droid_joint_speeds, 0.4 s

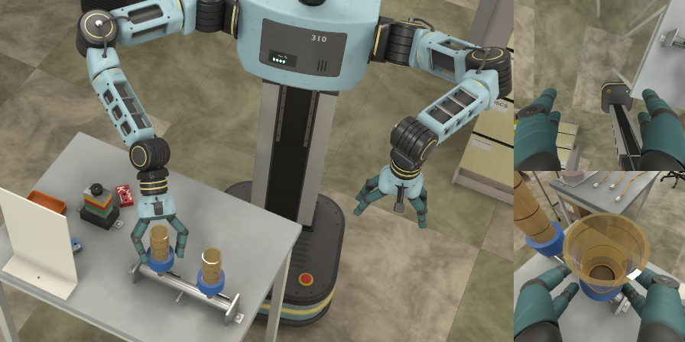R joints 98 57 -116 103 -120 31 -48, 609 -211 124, 65 28 -71, 40 -92 0, 61, tips 19 -38 131, 19 39 131, -19 39 131, -19 -39 131. L joints 127 41 -114 79 -64 97 -56, 522 253 325, 0 0 -100, 0 -100 0, 112, tips 19 66 131, 19 -66 131, -19 -66 131, -19 66 131. Torso joints 748. Base. Camera 1599 89 1720, -62 -7 -78, -19 98 7

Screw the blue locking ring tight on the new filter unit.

[-0.67, -0.07, 0.86, -0.78, 2.05, 0.74, -3.13, 0.46, 0.000, 0.000, 0.000, 0.000, 0.000, 0.000, 0.000, 0.000, 0.000, 0.000, 0.000, 0.000, 0.01, 0.00, -0.01, 0.00, 0.00, 0.00, 0.00, 0.00, 0.000, 0.000, 0.000, 0.000, 0.000, 0.000, 0.000, 0.000, 0.000, 0.000, 0.000, 0.000, 0.000, 0.000, 0.000, 0.000]
